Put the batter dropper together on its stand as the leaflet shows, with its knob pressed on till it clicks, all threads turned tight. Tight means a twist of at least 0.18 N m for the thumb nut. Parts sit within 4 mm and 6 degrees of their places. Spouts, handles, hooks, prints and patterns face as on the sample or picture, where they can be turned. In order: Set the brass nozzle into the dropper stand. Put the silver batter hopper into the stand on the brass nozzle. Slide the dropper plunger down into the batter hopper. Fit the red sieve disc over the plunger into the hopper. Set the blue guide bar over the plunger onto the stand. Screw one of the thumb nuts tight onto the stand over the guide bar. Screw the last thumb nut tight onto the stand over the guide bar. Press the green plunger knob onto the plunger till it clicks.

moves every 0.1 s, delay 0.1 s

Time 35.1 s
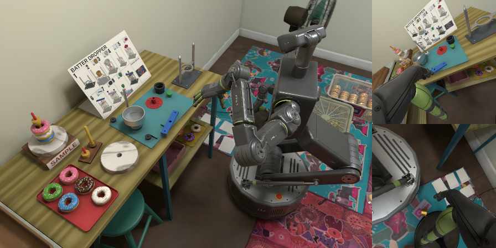C547 R628849588553584487415553496096t515488623i524606624m507606625r490540566l478539560e688777564 L524706469500600500596500470096t515512623i521394624m504394625r487393622l472396602e558692395

R500521500e496523502 L502520501e499523500
R501522500e496524502 L501521501e499524500
R501523500e496525501 L501522501e499525500
R501523500e496525501 L502522501e499525500
R500523501e496524501 L502522501e499525500
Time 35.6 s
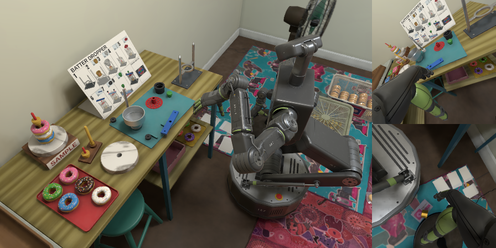C547 R627860588553584487415553496096t515488623i524606624m507606625r490540566l478539560e688788564 L524717469500600500596500470096t515512623i521394624m504394625r487393622l472396602e558703395

R501522501e496523502 L502521501e499524500
R501521500e496523501 L501520501e499524500
R501521500e497523501 L502519501e499523500
R500521500e497523501 L502520501e499524500
R500522500e496523502 L502521501e499524500
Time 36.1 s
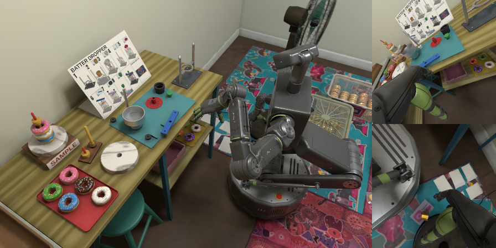C547 R627871588553584487415553496096t515488623i524606624m507606625r490540566l478539560e688799564 L524728469500600500596500470096t515512623i521394624m504394625r487393622l472396602e558714395

R500522500e496523501 L501521501e499524500
R501521501e497523501 L501520501e499523500
R501520501e497523501 L501519501e499523500
R501518500e498522502 L502516501e498522501
R501514500e498519502 L502513501e498519501
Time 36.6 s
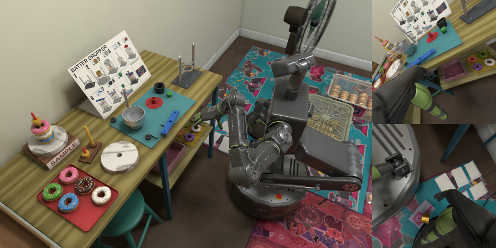C547 R627882588553584487415553496096t515488623i524606624m507606625r490540566l478539560e688810564 L524739469500600500596500470096t515512623i521394624m504394625r487393622l472396602e558725395

R501509500e498513501 L501509501e499513500
R500505500 Le499507500
R500503500
L502501501
hold
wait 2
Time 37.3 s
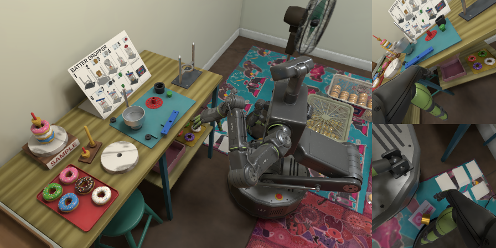C547 R627885588553584487415553496096t515488623i524606624m507606625r490540566l478539560e688815564 L524742469500600500596500470096t515512623i521394624m504394625r487393622l472396602e558730395

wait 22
R504510506498498503500t500504501i500497501m500497500
R507520512496495506500t500516501i500485501m500488500
R511529517494493508500m500488500
R512535520492491510500t500506500i500491500m500489500
R514539520491490511500t500502500m500495500
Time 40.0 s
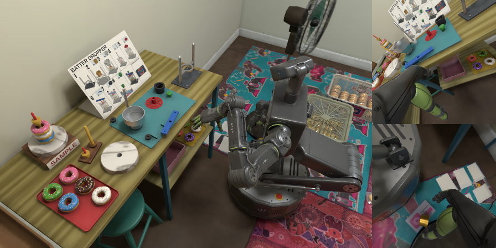C547 R630892592547587485412546488078t515501624i524592626m507596625r490540566l478539560e689814568 L524742469500600500596500470096t515512623i521394624m504394625r487393622l472396602e558730395

R515541518492491512500m500497500e485507517
R516543512493492511500e481511512
R515542507494493509500e478512510
R513535502497495505500
R510527498
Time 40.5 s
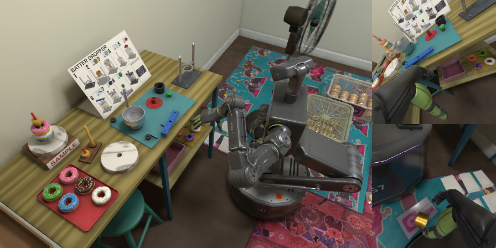C547 R636913599532592479408525469073t515503624i524591626m506590625r490540566l478539560e681818576 L524742469500600500596500470096t515512623i521394624m504394625r487393622l472396602e558730395

R506516497
hold
R501502501
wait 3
R501501500
R503506499t500505500i500496500m500495500
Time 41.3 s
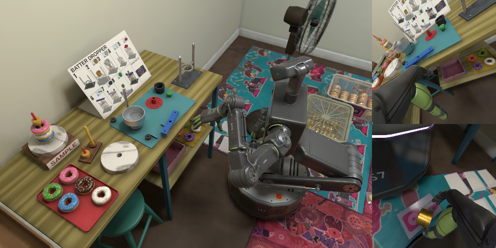C547 R639920599531593479409524467073t515503624i524591626m506590625r490540566l478539560e677820577 L524742469500600500596500470096t515512623i521394624m504394625r487393622l472396602e558730395

R506515497
R508522495i500496500
R508522496t500508500i500497500m500497500r500500499
R506519497t499500500i500499500m499500500r500499500
R504514498501500501500m500501500r500500501
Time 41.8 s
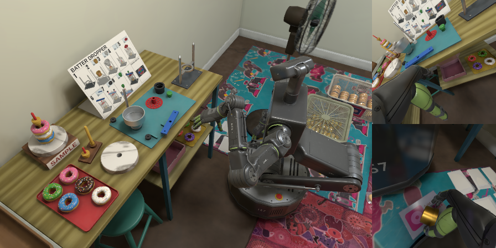C547 R642927598531593479408524467061t515509624i524586626m506585625r490540566l478539560e673822577 L524742469500600500596500470096t515512623i521394624m504394625r487393622l472396602e558730395

R503509498t500497500m500501500r500500501
hold
hold
hold
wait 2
R500503502
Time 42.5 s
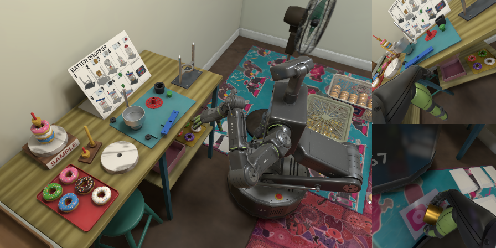C547 R643931597531593480408523468063t515508624i524585626m506586625r490540566l478539559e670823577 L524742469500600500596500470096t515512623i521394624m504394625r487393622l472396602e558730395

hold
hold
hold
Rt500505500i500496500m500495500
hold
Rt500505500i500496500m500495500
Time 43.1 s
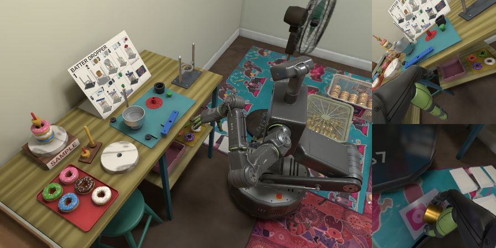C547 R643931597531593480408523468058t515510624i524583626m506583625r490540566l478539559e670824578 L524742469500600500596500470096t515512623i521394624m504394625r487393622l472396602e558730395

Rt500504500i500495500m500495500
Rt500504500i500495500m500495500
Rt500499500i500495500m500499500
Ri500494500m500501500
Rt500503500i500498500m500498500
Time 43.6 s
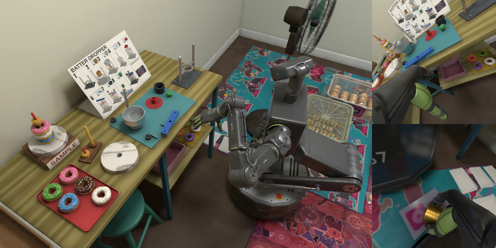C547 R643931597531593480408523468050t515513625i524577626m506579625r490540566l478539559e670824578 L524742469500600500596500470096t515512623i521394624m504394625r487393622l472396602e558730395

Rt501514499i499496499m500493499r500500498l501501499
Rt502524496i499492498m500489497r500500497l501500497
Rt502526495i499489498m500489497r500500497l501500497
Ri499487498r500500497
Rt502525495i499485498m499488497r500500497l501500497
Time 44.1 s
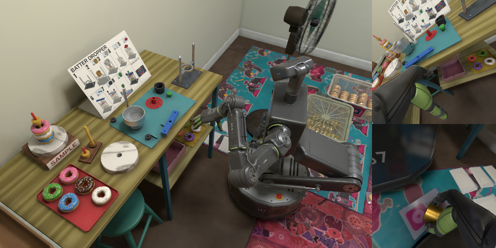C547 R643931597531593480408523468045t515516624i523577625m507576625r490540563l479539557e669824578 L524742469500600500596500470096t515512623i521394624m504394625r487393622l472396602e558730395

Ri499485497r500500497
Rr500500497l500500498
R500498500r500500497l500500498
R499489500
R496477499501499502500
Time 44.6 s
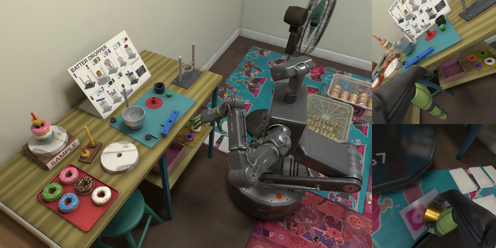C547 R642930597531593480408523468045t515516625i523576625m506576625r490540559l479539553e670823577 L524742469500600500596500470096t515512623i521394624m504394625r487393622l472396602e558730395

R489467498503496506500r500501498l500501499
R481463495505493509500
R473466494506492510500
R469469493506492511500r499502499l500501499
R466470493506492511500
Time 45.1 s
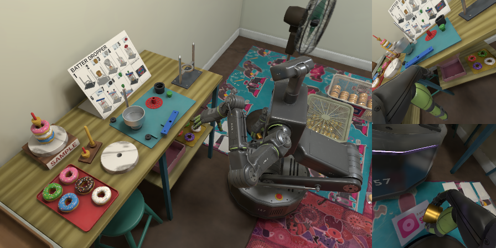C547 R633913595520597491410515460045t515516625i523576625m506575625r491541557l479540552e684817571 L524742469500600500596500470096t515512623i521394624m504394625r487393622l472396602e558730395

R467471493505492511500
R468472494505492510500
R472475494505493509500e501500494
R478481495504495507500
R486487497503497505500
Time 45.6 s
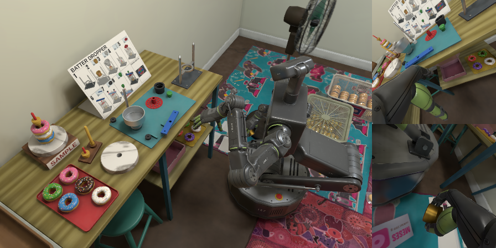C547 R616898592503600503414504449045t515516625i523576625m506575625r490542556l478541551e688815568 L524742469500600500596500470096t515512623i521394624m504394625r487393622l472396602e558730395

R493494499501498503500
hold
hold
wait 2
R501497500e499498501 L501497500e499500500
R501493500e499494500 L501493501e499496500
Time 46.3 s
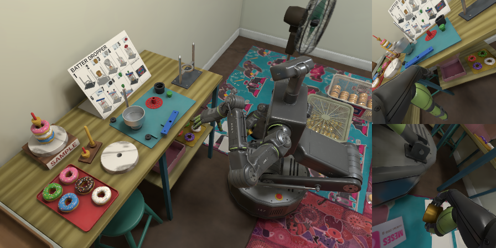C547 R613895592500600505415502447045t515516625i523576625m506575625r490542556l478541551e688815567 L524742469500600500596500470096t515512623i521394624m504394625r487393622l472396602e558730395

R500489500e498489501 L502489501e499491500
R500486500e498486501 L502485501e499488499
R500482501e498482501 L502481500e499485500
R501478500e499480501 L501478501e499482500
R501474500e501478501 L501475501e498480501
